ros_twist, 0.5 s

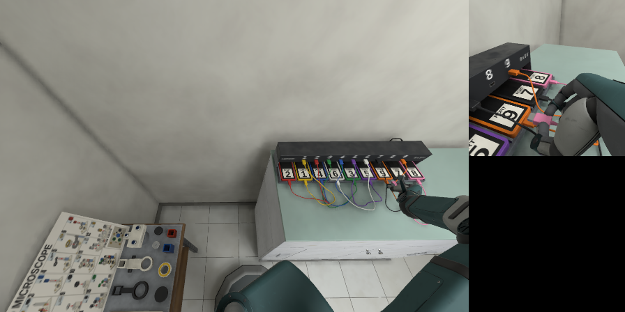R 757 176 74, 33 56 -76, 88 -48 3, 4, tips 19 33 107, 18 60 108, 7 45 62. Base. Head 60 55. Camera -24 235 784, 29 50 -82, 87 -50 0

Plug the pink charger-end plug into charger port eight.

twist: {linear: {x: 0.153, y: 0.073, z: 0.017}, angular: {x: -0.09, y: 0.01, z: 0.11}}
gripper: {position: 0.000}
thumb: {thumb_x: 0.000, thumb_y: 0.004, thumb_z: -0.002}
index: {index_x: 0.001, index_y: -0.004, index_z: -0.002}
middle: {middle_x: 0.000, middle_y: 0.000, middle_z: 0.000}
cmd_vel: {linear: {x: 0.000, y: 0.000}, angular: {z: 0.000}}
head: {pan: 0.00, tilt: 0.00}
